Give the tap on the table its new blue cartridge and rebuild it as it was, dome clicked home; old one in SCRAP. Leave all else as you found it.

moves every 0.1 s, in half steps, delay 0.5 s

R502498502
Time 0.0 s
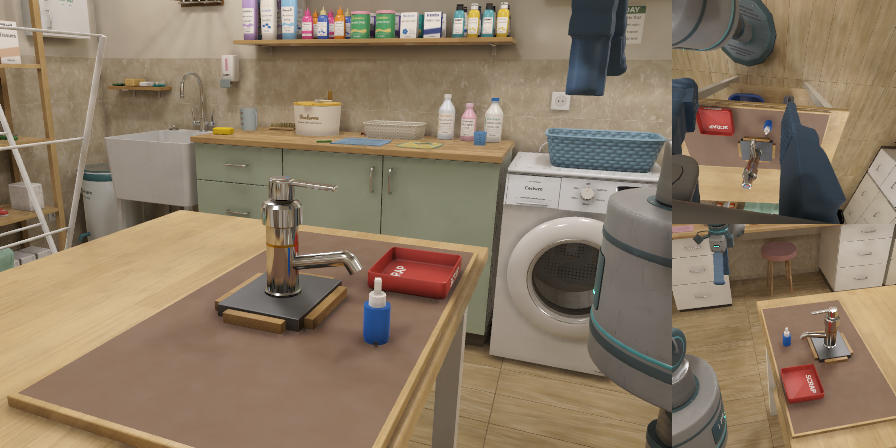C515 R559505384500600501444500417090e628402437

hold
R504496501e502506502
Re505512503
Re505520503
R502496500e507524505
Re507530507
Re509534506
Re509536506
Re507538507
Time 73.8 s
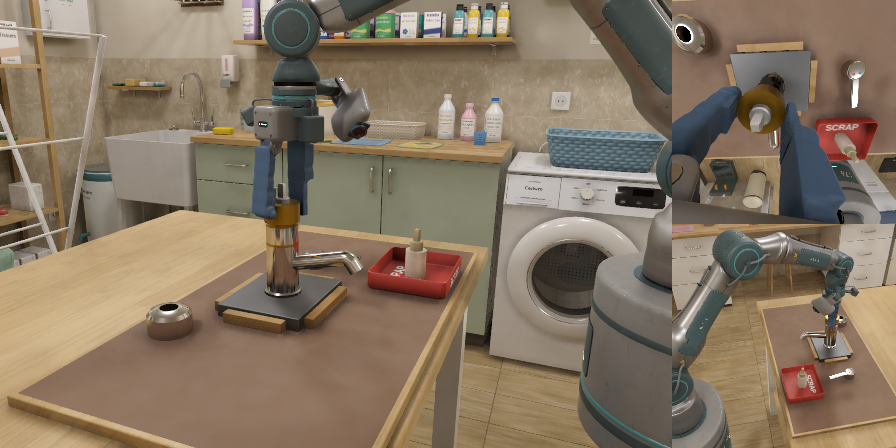C515 R486552450501600500567500574052e576454449

R502500477498604500500
R498500478498604500500
R494500481498602500500
R492500481498602500500
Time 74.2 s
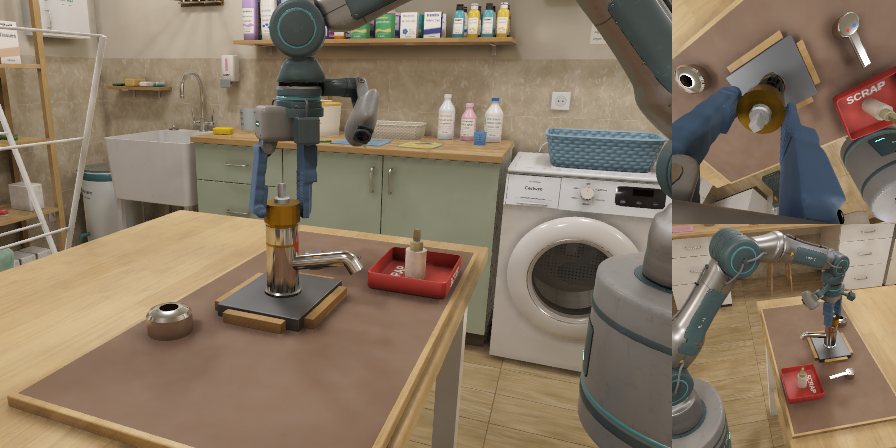C515 R488552447500600501598500519052e577453448

R489500484498604500500
R487500488498604500500
R484500493498604500500
R483500495498604500500
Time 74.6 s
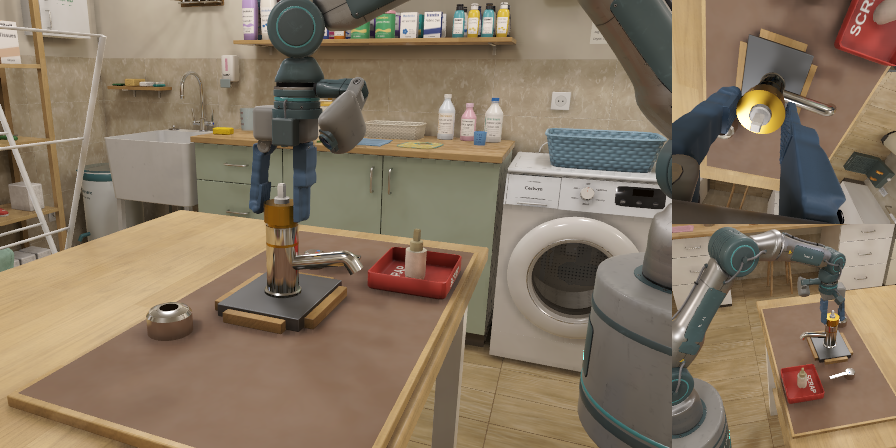C515 R487552442500600501588500453052e577453446

R484500499498606500500
R484500503498604500500
R485498509498604500500
R488498511498606500500
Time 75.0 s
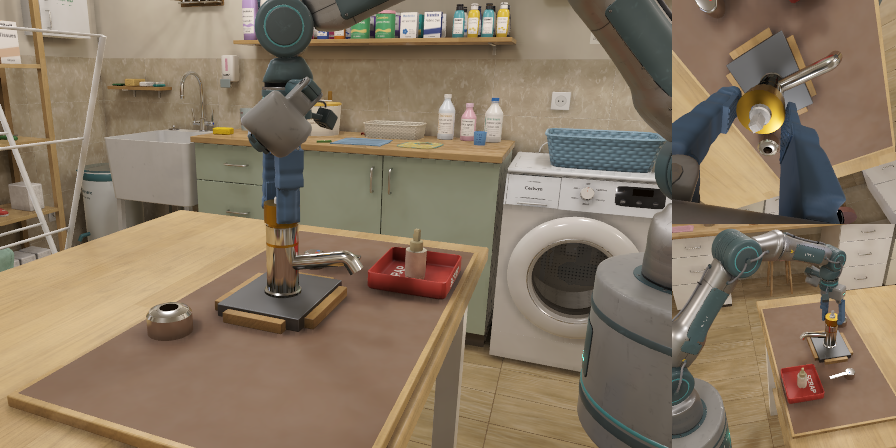C515 R483552439500600501532500405052e574455445

R491498514498606500500
R495498517498604500500
R498498519498604502500
R502498520500606502500
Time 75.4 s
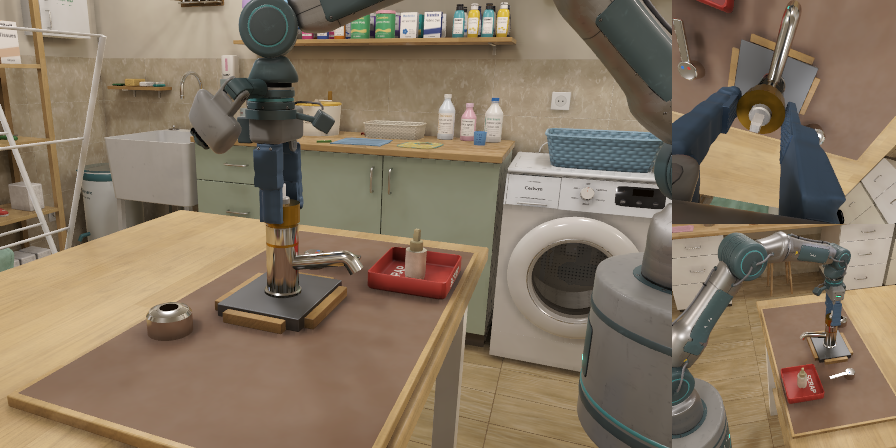C515 R478552440500600500457501410052e571459444

R506498519500606500500
R510496518500602500500
R513494516500594500500
R515492511500584500500
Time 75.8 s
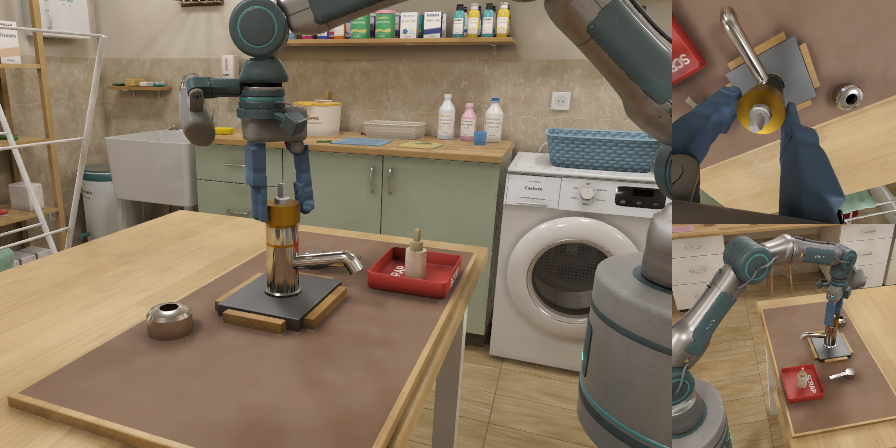C515 R475552444500600500406500465052e568461446

R512492508500562500500
R511490502500540500500
R506490499500520500500
R505490497
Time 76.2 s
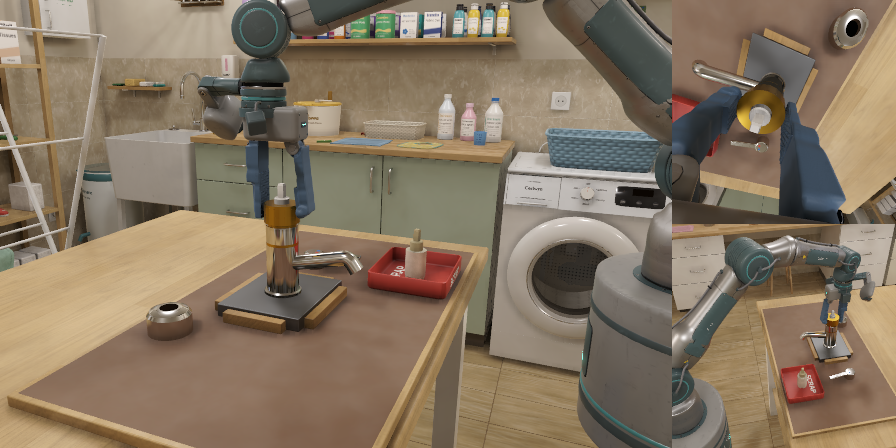C515 R476552449500600500411500546052e568461449

hold
hold
R503492495500500500514
hold
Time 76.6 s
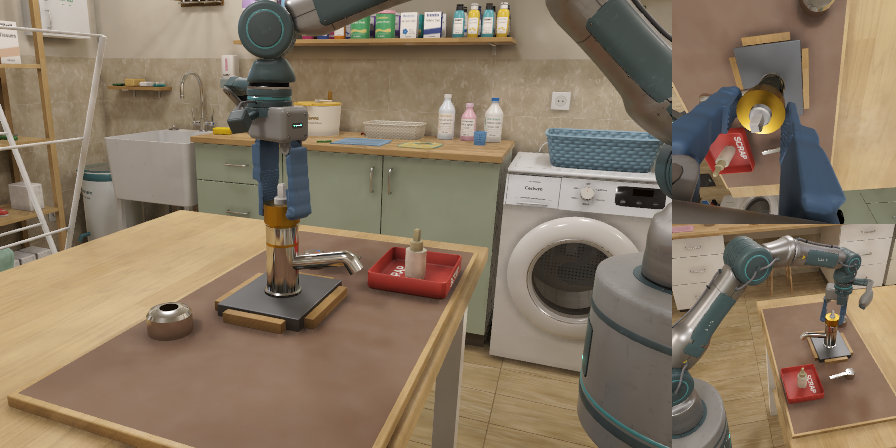C515 R477552451500600500431500572052e569460449

hold
hold
hold
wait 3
R502494498500488500500
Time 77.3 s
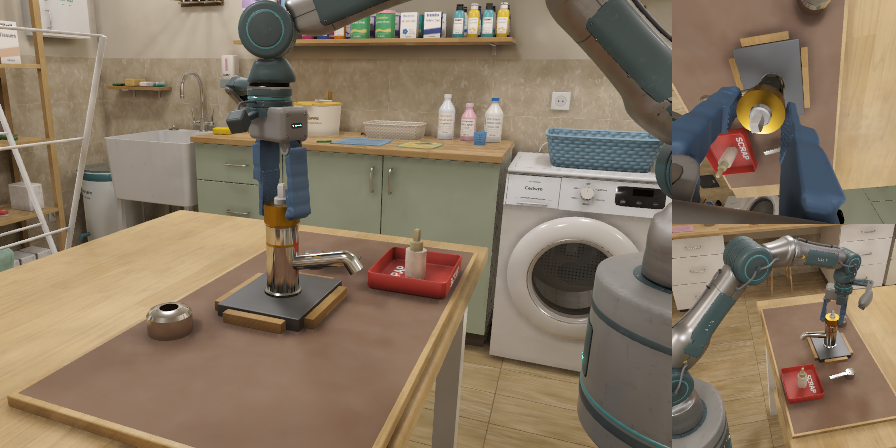C515 R477552451500600500431500573052e569460449

R495496497500470500500
R490498492498444500500
R487500486498418500500
R492500479500402502500
